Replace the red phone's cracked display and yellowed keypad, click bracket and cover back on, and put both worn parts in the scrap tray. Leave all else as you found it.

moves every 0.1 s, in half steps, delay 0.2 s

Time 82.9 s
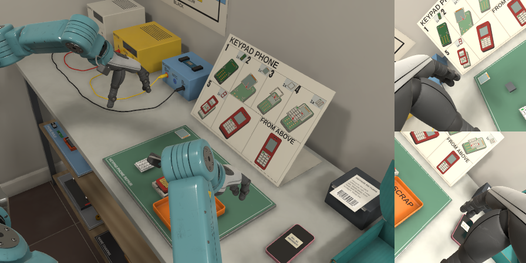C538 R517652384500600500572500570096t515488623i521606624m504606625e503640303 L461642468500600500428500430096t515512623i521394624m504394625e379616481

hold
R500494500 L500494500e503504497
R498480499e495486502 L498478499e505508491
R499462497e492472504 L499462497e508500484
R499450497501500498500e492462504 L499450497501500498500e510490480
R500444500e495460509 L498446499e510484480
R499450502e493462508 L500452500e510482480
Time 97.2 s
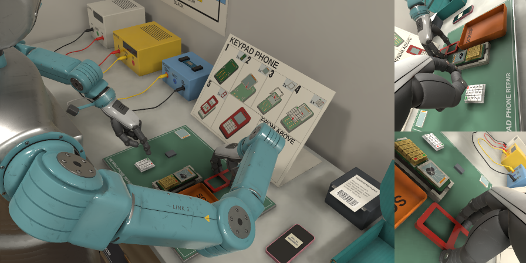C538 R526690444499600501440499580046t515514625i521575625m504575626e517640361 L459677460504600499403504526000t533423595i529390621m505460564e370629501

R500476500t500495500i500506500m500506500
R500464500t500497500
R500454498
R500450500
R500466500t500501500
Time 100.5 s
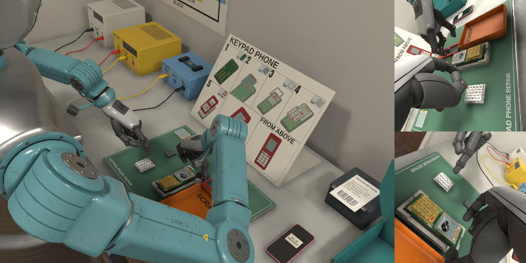C538 R500681439500600500440500580032t515514609i516579609m506544574e516645351 L459677460504600499403504526000t533423595i529390621m505460564e370630501

R455506490
R461516493
R472524496
R488526497
R498520500
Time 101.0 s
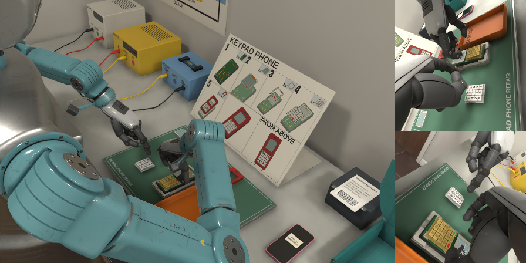C538 R489683437500600500440500580032t515515608i516579609m506544574e513649350 L459677460504600499403504526000t533423595i529390621m505460564e370629501

R500512500500500498500
hold
hold
R500508500498500502500t501502499i501498499
R500516500t501505498i501495499
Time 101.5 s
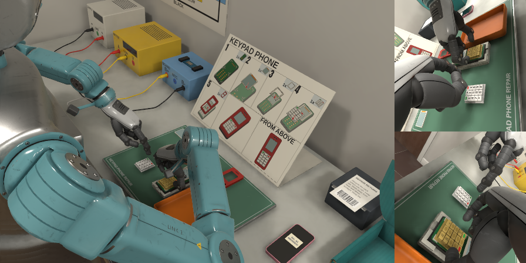C538 R488686437500600500440500580032t515515608i516579609m506544574e512650349 L459677460504600499403504526000t533423595i529390621m505460564e370629501

R500518500
R500514500t500504499i500495500
R500508500t500504500i500495500
R500504500i500495500
Rt501503500i501495500
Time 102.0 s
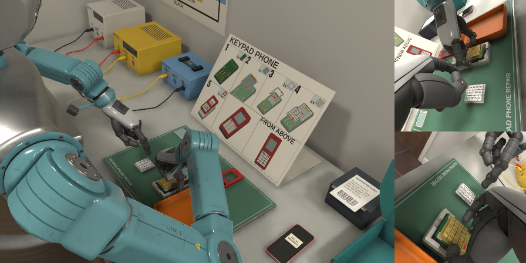C538 R488690437500600499440500580023t516520606i517572608m506544574e512651349 L459677460504600499403504526000t533423595i529390621m505460564e370629501

Ri501495500
Rt500500499i500497499
Rt500501499m500500498
Rt500503499i501495498
Rm500500497
R500494500
R500484500t500503499
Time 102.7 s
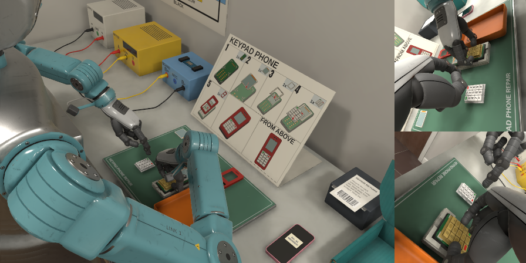C538 R488690437500600499440500580019t517523606i517568607m506544572e511651349 L459677460504600499403504526000t533423595i529390621m505460564e370629501

R500476500t500504499i500494499m500500499
R502474498500502500500t500505498m500500498
R509478490500518500500i501493497
R515484479500536500500
R521492470502552502500t500506498i501491496m500500499
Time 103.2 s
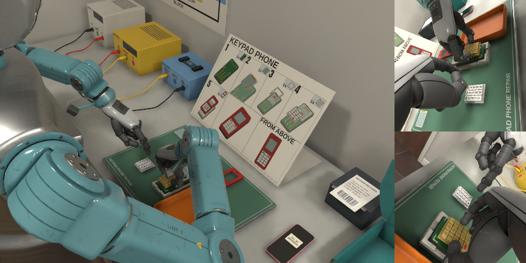C538 R489685436500600499442500581018t517523607i517569608m506544570e513649348 L459677460504600499403504526000t533423595i529390621m505460564e370629501

R526498465502562502500
R527502461500566502500
R527500461500566502500t500508497i502490496m500500499
R527500461500566500500
R529500463500566500500t500509496i502489495m500500498
